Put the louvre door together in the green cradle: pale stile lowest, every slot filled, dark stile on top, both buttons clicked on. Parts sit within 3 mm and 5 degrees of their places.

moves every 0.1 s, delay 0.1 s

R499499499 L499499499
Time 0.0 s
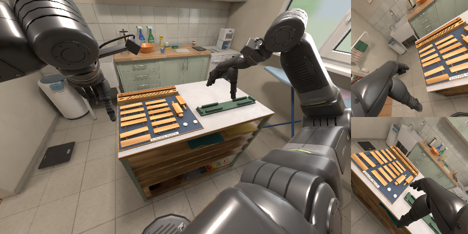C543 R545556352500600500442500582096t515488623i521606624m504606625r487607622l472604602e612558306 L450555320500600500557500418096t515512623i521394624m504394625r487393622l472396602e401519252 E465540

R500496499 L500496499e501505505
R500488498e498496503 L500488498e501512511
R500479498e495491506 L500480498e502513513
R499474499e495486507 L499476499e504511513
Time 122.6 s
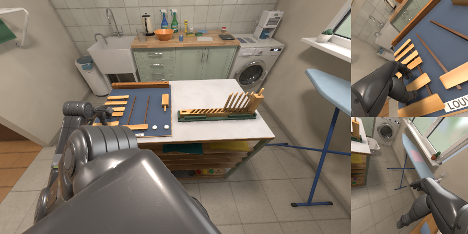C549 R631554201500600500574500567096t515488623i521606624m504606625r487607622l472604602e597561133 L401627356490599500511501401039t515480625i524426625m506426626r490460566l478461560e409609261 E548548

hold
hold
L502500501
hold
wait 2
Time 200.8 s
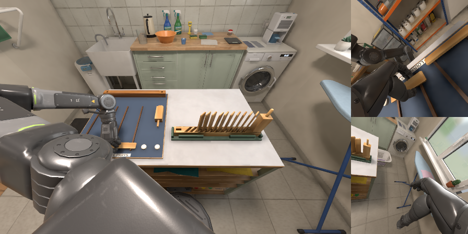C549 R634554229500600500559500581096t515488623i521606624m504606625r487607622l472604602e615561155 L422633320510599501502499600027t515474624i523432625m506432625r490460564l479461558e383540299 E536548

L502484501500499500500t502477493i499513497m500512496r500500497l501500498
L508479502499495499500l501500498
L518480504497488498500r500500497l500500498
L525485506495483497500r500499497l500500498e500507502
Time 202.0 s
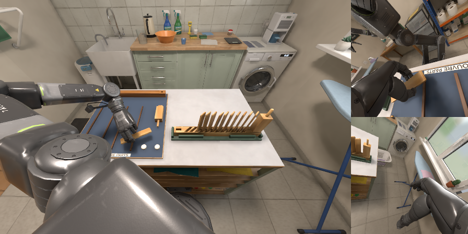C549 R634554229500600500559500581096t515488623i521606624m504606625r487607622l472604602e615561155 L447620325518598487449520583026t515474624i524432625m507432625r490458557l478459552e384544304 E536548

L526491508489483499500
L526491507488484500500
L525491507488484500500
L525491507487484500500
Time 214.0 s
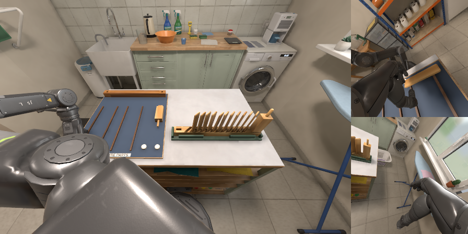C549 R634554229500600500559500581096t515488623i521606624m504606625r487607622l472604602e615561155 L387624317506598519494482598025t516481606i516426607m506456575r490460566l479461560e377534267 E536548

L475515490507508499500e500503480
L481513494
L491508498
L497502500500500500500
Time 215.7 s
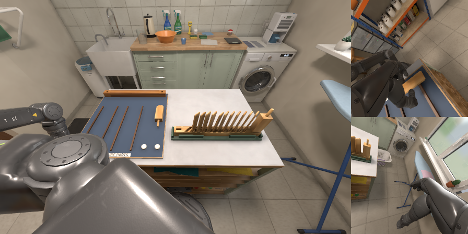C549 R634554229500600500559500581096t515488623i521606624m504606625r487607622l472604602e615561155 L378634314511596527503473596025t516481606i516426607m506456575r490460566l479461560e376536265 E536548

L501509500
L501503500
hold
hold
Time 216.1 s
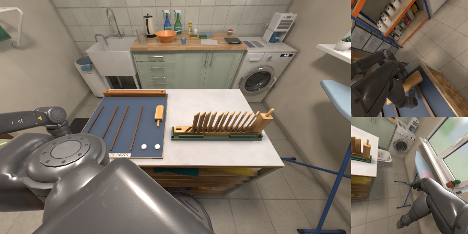C549 R634554229500600500559500581096t515488623i521606624m504606625r487607622l472604602e615561155 L378637314511596527503473596025t516481606i516426607m506456575r490460566l479461560e376537266 E536548

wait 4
Lt500496500i500505500
hold
hold
Lt501498500i501504500
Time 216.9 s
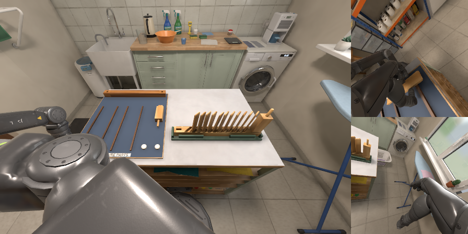C549 R634554229500600500559500581096t515488623i521606624m504606625r487607622l472604602e615561155 L378637314511596527503473596020t516478606i517430607m506456575r490460566l479461560e376537266 E536548

Li501504500
Lt501498500i501504500
Lt500497500i500504500
Lt499500500i500501500
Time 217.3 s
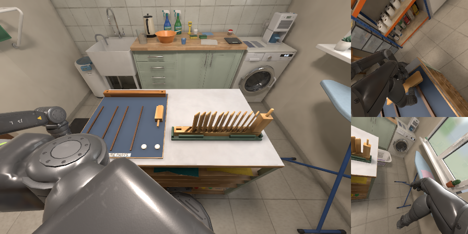C549 R634554229500600500559500581096t515488623i521606624m504606625r487607622l472604602e615561155 L378637314511596527503473596017t517476607i517433608m506456575r490460566l479461560e376537266 E536548

L500500500t500497499i500503499m500500498r500500499l500500499
Lt500496499i500504498m500500497r500500497l500500497
L501496500m500500497
L501489500i501505498m500500497r500500497l501500497
L501483501m500500497r500500497l501499497e501496491
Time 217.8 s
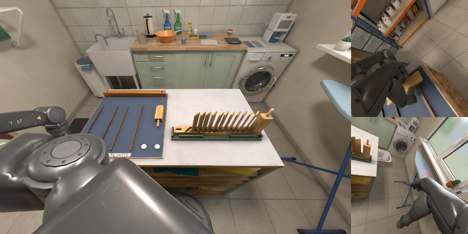C549 R634554229500600500559500581096t515488623i521606624m504606625r487607622l472604602e615561155 L378635314511596527503473596016t517476607i517433608m506456571r490460563l479461557e376536265 E536548

L501480501m500500497
L504480504500497499500m500500497r500500497l500500498
L511480509500494497500m500500497r500499497l500500498
L521483517501490495500
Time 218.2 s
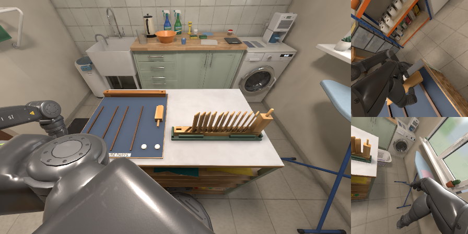C549 R634554229500600500559500581096t515488623i521606624m504606625r487607622l472604602e615561155 L379627315511596527499473596016t517476607i517433608m506456567r490460559l479460554e377534262 E536548

L531488524501486493500m500500497r500499498l500499498e498507508
L536493527500483492500e497512512
L538495527499482491500t500497498m500499497r500499498
L538495524498482491500
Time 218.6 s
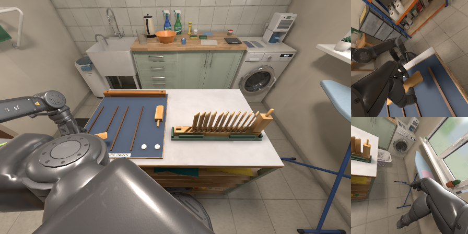C549 R634554229500600500559500581096t515488623i521606624m504606625r487607622l472604602e615561155 L393624324514594530476474594016t517476607i517433608m506456564r490459557l479459552e376538267 E536548

L539495522497481491500l500499499
L538495519496482491500r499499499
L537495518495482491500e500510515
L537494517493483491500e500510514
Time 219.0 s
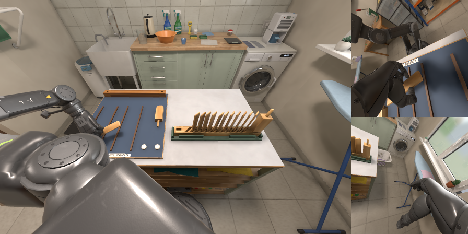C549 R634554229500600500559500581096t515488623i521606624m504606625r487607622l472604602e615561155 L408622332518594529451483585017t517476607i517433608m506455563r490458556l478458551e376541274 E536548

L537494516492483491500e501509516
L536494515492484492500e502506517
L536493513491484492500e502506515
L535492512490484492500e502506514
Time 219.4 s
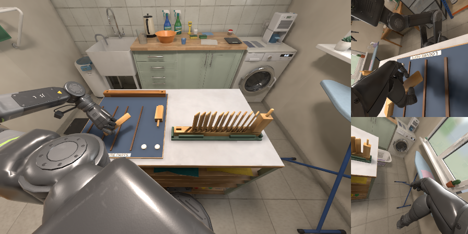C549 R634554229500600500559500581096t515488623i521606624m504606625r487607622l472604602e615561155 L422620338523595523431499573017t517476607i517433608m506455563r490458556l478458551e377544281 E536548

L534492511489485492500
L533492510488485492500
L533492509488486493500
L532492508487486493500
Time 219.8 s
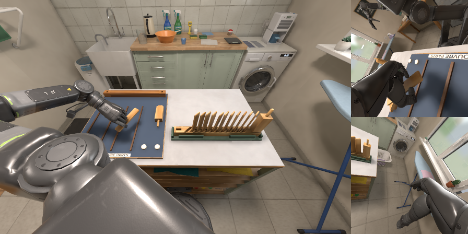C549 R634554229500600500559500581096t515488623i521606624m504606625r487607622l472604602e615561155 L436617341529595512419517555017t517476607i517433608m506455563r490458556l478458551e378545287 E536548

L532491507486487493500
L530491507486487494500
L530491507486487494500
L530491506485488494500
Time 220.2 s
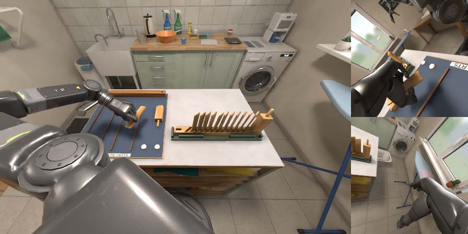C549 R634554229500600500559500581096t515488623i521606624m504606625r487607622l472604602e615561155 L448613343536593500412533535017t517476607i517433608m506455563r490458556l478458551e380546293 E536548

L529490505484488494500
L528490505484489494500
L528490505484489494500
L527491504484489495500
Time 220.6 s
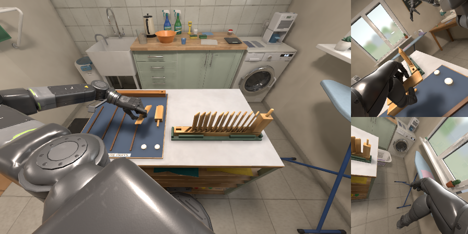C549 R634554229500600500559500581096t515488623i521606624m504606625r487607622l472604602e615561155 L459609344544589486412546512017t517476607i517433608m506455563r490458556l478458551e382548298 E536548

L527491504483490495500
L526491503482490495500
L525491503482491495500
L524491503482491496500
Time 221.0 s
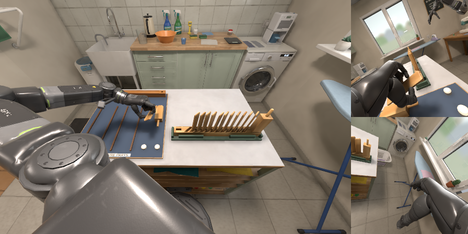C549 R634554229500600500559500581096t515488623i521606624m504606625r487607622l472604602e615561155 L470606345552580471415551488017t517476607i517433608m506455563r490458556l478458551e384549303 E536548

L525491503482492496500
L524491503482492496500
L524491503482492496500
L523492503481492496500
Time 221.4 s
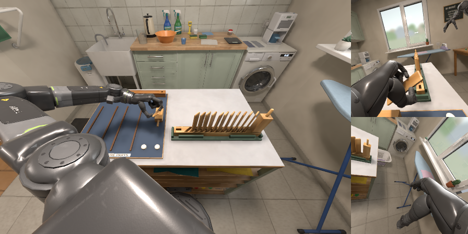C549 R634554229500600500559500581096t515488623i521606624m504606625r487607622l472604602e615561155 L480602345560568459420550466017t517476607i517433608m506455563r490458556l478458551e386550308 E536548

L523493502481493497500
L522494501481494497500
L523493501481494497500t499497498r500499500
L522494501481494497500
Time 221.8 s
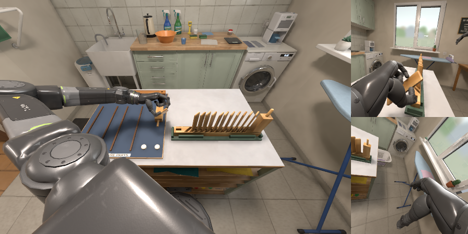C549 R634554229500600500559500581096t515488623i521606624m504606625r487607622l472604602e615561155 L488599345566555449425543449017t517476607i517433608m506455563r490458556l478458551e388551311 E536548

L522495501481494497500
L522496501481494498500
L522497500480495498500
L523497499480496498500
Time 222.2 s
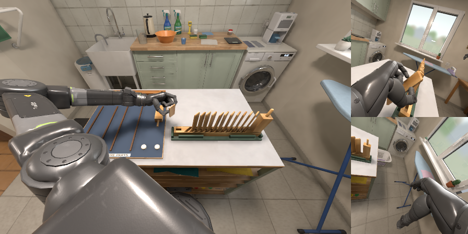C549 R634554229500600500559500581096t515488623i521606624m504606625r487607622l472604602e615561155 L498596345573536442432527432017t517475607i517433608m506455563r490457556l478458551e392553316 E536548

L524499497480496498500
L526501495481495498500
L529504493481496498500
L529505490484497499500
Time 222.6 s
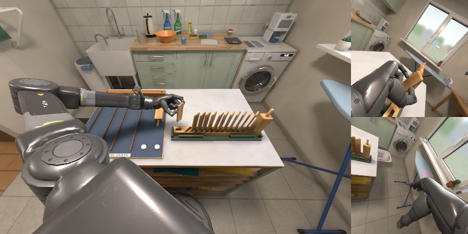C549 R634554229500600500559500581096t515488623i521606624m504606625r487607622l472604602e615561155 L508596343577517438436510423017t517475607i517433608m506455563r490457556l478458551e396556321 E536548

L525507490489498499500e514504515
L517506492494499500500e510504509
L508502496498499500500e505500505
Le501502500
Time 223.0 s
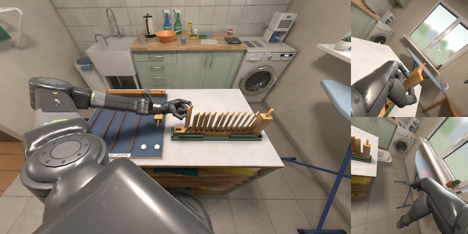C549 R634554229500600500559500581096t515488623i521606624m504606625r487607622l472604602e614561155 L515598339578510438438501422017t517475607i517433608m506455563r490457556l478458551e400558325 E536548

hold
hold
L500500501
L501500500
L503501498
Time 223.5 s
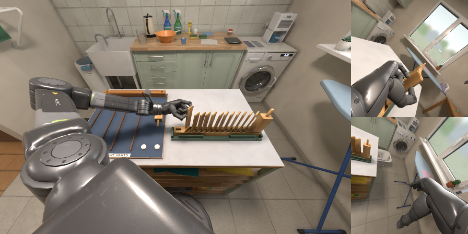C549 R634554229500600500559500581096t515488623i521606624m504606625r487607622l472604602e615561155 L515598339578510439438502421017t517475607i517433608m506455563r490457556l478458551e400558325 E536548

L504502495500500499500
L503504496
L502506498
L501510500
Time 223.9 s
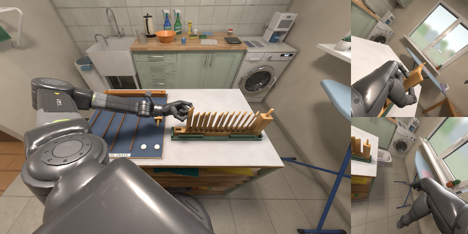C549 R634554229500600500559500581096t515488623i521606624m504606625r487607622l472604602e614561155 L516599338578510439438502421017t517475607i517433608m506455563r490457556l478458551e401559326 E536548

L500514501
L500516501
L500515501
L500509500
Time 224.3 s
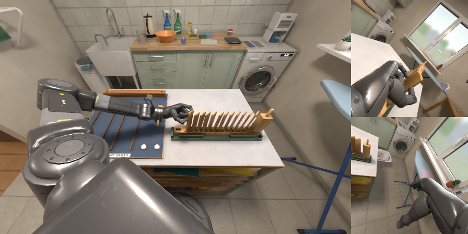C549 R634554229500600500559500581096t515488623i521606624m504606625r487607622l472604602e614561155 L516604338578510439438502421017t517475607i517433608m506455563r490457556l478458551e403561327 E536548

L500504501
hold
hold
hold
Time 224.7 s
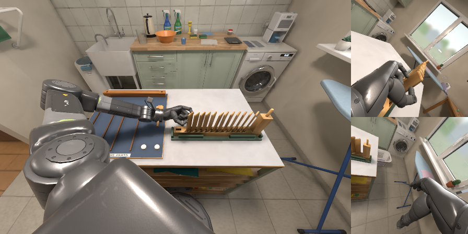C549 R634554229500600500559500581096t515488623i521606624m504606625r487607622l472604602e614561155 L516606338578510439438502421016t517475607i517432608m506455563r490457556l478458551e403562327 E536548

hold
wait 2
L500500500i500503499
Lt500499500i500501500
Lt500501500i500499500
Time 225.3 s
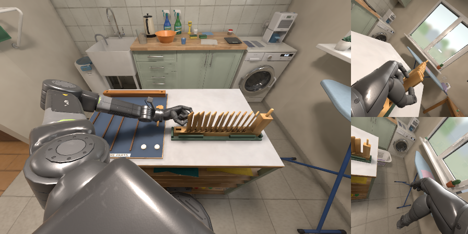C549 R634554229500600500559500581096t515488623i521606624m504606625r487607622l472604602e614561155 L516606338578510439438502421016t517475607i517432608m506455563r490457556l478458551e403562327 E536548

L500501501t500502500i500499500
Lt500503500i500498500
Lt499505500i499495500m500501502r500501502l500501501
Li499494500m500501506r500503503l500501504
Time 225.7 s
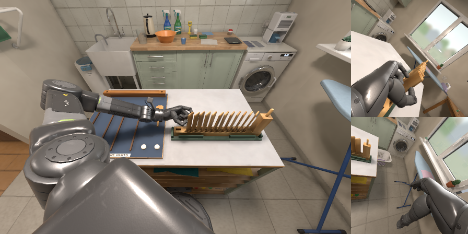C549 R634554229500600500559500581096t515488623i521606624m504606625r487607622l472604602e614561155 L516607338578510439438502421020t517478607i517431608m506455563r490457556l478458551e404562328 E536548

L500499501m500502507r500502506l500501503
L497498503m500501507r500501505l501501505
L493498506m500500505
L491498508m500499504r500500502l500500503
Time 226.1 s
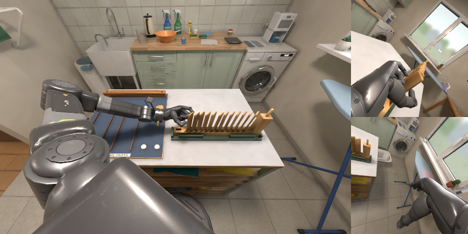C549 R634554229500600500559500581096t515488623i521606624m504606625r487607622l472604602e614561155 L515606338578510439438502421025t516481607i516425608m506457571r490460562l478460556e403561327 E536548

L492498507r500500502l500500502
L495499505r500500502
L498499502r500500502l501500501
Lr500500502l501500501
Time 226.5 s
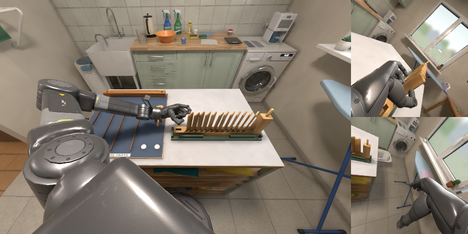C549 R634554229500600500559500581096t515488623i521606624m504606625r487607622l472604602e615561155 L513606340578510439438502421025t516481607i516425608m506456574r490460565l478460558e402561326 E536548

hold
Ll500501501
Lt501501501i500499502m500500501
Lt501505508i500493510m500499512
Lt502514515i501481516m499486535
Lt501524515i505474513m499463546
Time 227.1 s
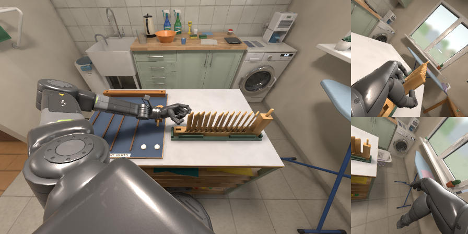C549 R634554229500600500559500581096t515488623i521606624m504606625r487607622l472604602e614561155 L513606340578510439438502421031t517484612i516420615m506457582r490460566l478461560e402560326 E536548

Lt498525508i507479505m501443536
Lt499517502i504493501m501452516
Lt498507499i503497499m501472502
Lt499502499m500489499
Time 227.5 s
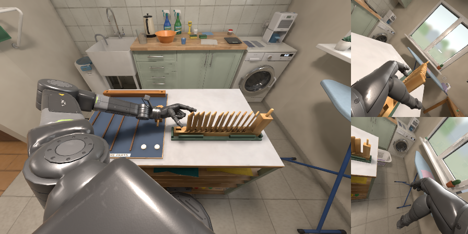C549 R634554229500600500559500581096t515488623i521606624m504606625r487607622l472604602e614561155 L513606340578510439438502421096t516511623i522397625m506400626r490460566l478461560e402561326 E536548

hold
L499499502501501500500t499495501i501507501m500507500
L498498505504502501500t500489501i501514501m500513500
L496496511507503503500t500484501i500515501m500513500
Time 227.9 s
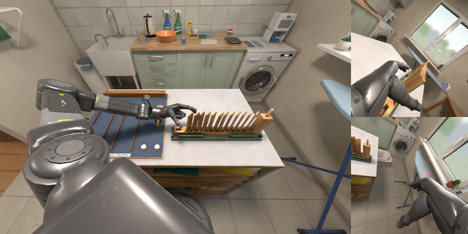C549 R634554229500600500559500581096t515488623i521606624m504606625r487607622l472604602e614561155 L512606341578510438438503422096t515509624i524399625m506398625r490460566l478461560e402560326 E536548

L494494516511504506500t500486500i500512500m500512500
L491493520514505507500t500491500i500501500m500507500
L490492522516506508500t500495500i500504500r500500499l501500499
L489492523517506508500t500496500i500502500m500502500r501500500l501500500
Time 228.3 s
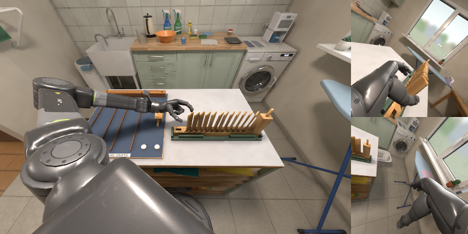C549 R634554229500600500559500581096t515488623i521606624m504606625r487607622l472604602e614561155 L509604347573526437433510427067t515493624i524411626m506412625r490460566l478461560e401557326 E536548

L489492523517506508500i500505500m500504500r501500500
L489493522517506508500t500498500i500501500m500501500r500500501
L489494522517506509500t500493500i500503500m500503500r499500498l500499499
L489494521517506509500t500499500i500501500m500501500r499500500l500499500
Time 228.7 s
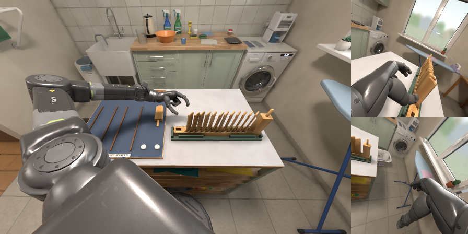C549 R634554229500600500559500581096t515488623i521606624m504606625r487607622l472604602e615561155 L505602356563549440425519436060t515490624i524415625m506415625r490460566l479461560e401555326 E536548

L488495521517506509500t500495500i500503500m500503500r500500499l500500499
L487496521517507508500t500503500i500501500m500501500r500500501l500500501
L487497520517507508500
L487497520517506508500
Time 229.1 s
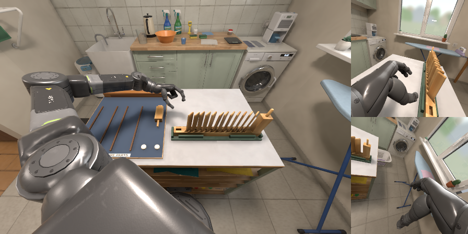C549 R634554229500600500559500581096t515488623i521606624m504606625r487607622l472604602e615561155 L499601364551569448418523448055t515487624i524417625m506417625r490460566l479461559e402553327 E536548

L487498519517506508500
L486500518517506508500
L485502517517507509500e501494502
L484503516517506509500e500494500
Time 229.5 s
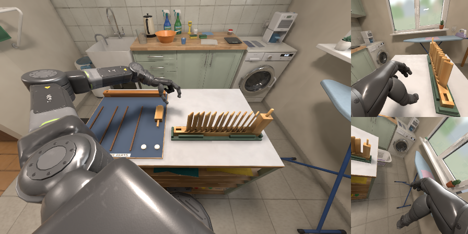C549 R634554229500600500559500581096t515488623i521606624m504606625r487607622l472604602e614561155 L493602372539584463411524461057t515489624i524417625m506417625r490460566l479461560e402552327 E536548

L484505514516506508500
L482508511516506508500
L481510508517507508500
L482512503517507508500
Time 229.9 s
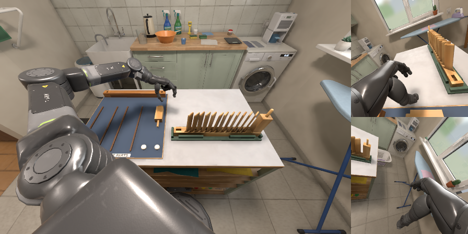C549 R634555229500600500559500581096t515488623i521606624m504606625r487607622l472604602e614561155 L486605378526594481406521474057t515489624i524417625m506417625r490460566l479461560e401551326 E536548

L483515498517506509500
L484517493517506509500
L486518489517506508500
L488517485517506508500
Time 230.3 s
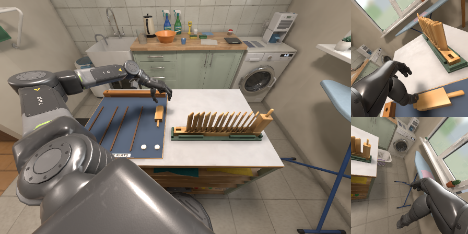C549 R634554229500600500559500581096t515488623i521606624m504606625r487607622l472604602e615561155 L479611378514599502402514487057t515489624i524417625m506417625r490460566l479461560e396552321 E536548

L491516482517506508500
L493516479517506508500
L494517476516507509500
L496515475513506507500
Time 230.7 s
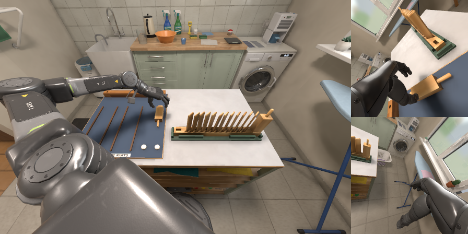C549 R634554229500600500559500581096t515488623i521606624m504606625r487607622l472604602e615561155 L474618371505597524400505498057t515489624i524417625m506417625r490460566l479461560e390553314 E536548

L497512477508503504500
L498508483e494503489
L499505492e497503494
L500501499500501500500
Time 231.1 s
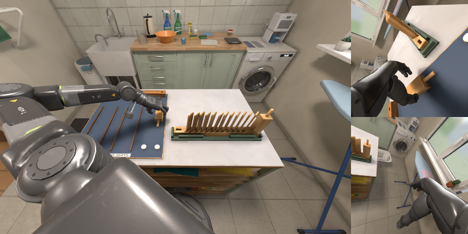C549 R634554229500600500559500581096t515488623i521606624m504606625r487607622l472604602e615561155 L473622363501594534400500502057t515489624i524417625m506417625r490460566l479461560e387553309 E536548

hold
L501500501500500500500
hold
hold
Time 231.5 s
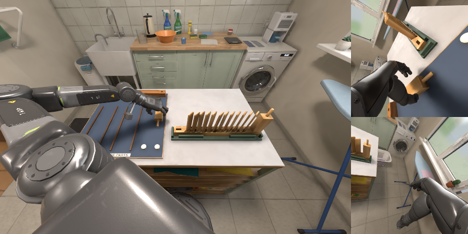C549 R634554229500600500559500581096t515488623i521606624m504606625r487607622l472604602e615561155 L473622363501594534400500503057t515489624i524417625m506417625r490460566l479461560e387553309 E536548

L500507501
L500513501500499501500
L500517501
L501516501
